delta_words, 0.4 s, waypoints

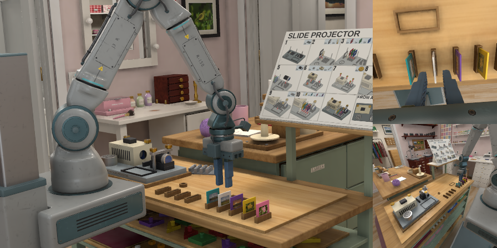R 83 415 1463, 0 100 0, 68 0 -73, 24. Base. Camera 505, -1 17 99, 100 5 0

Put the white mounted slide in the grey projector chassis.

R left 1 down 31 away 1 tipaway 0 B500500500
